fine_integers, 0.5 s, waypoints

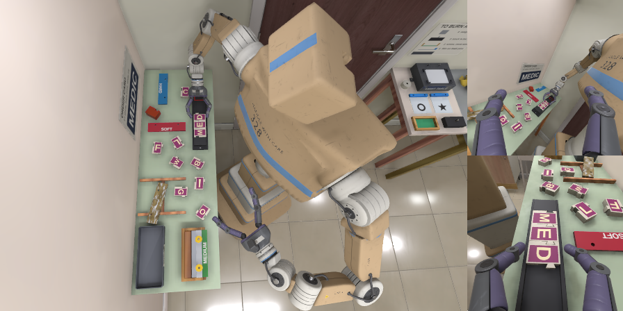R 129 -413 50, 37 65 -66, 87 -50 0, 64, tips 0 -41 146, 0 40 147. L 279 98 437, 3 -100 -7, -91 -6 42, 126, tips 0 75 146, 0 -74 147. Base. Camera 386 163 1258, -23 -24 -95, -84 54 7
12915,-41252,4975,-21962,-12705,-9948,6424,0,-4099,14606,0,3985,14653,27888,9800,43685,14623,-9029,8864,12610,0,7456,14602,0,-7409,14653,0,0,0

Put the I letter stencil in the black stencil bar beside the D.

28715,-34882,9382,-26106,-6964,-11480,6470,0,-4116,14606,0,3998,14659,27905,9850,43670,14612,-9008,8861,12610,0,7458,14600,0,-7410,14652,-9,-8,-1
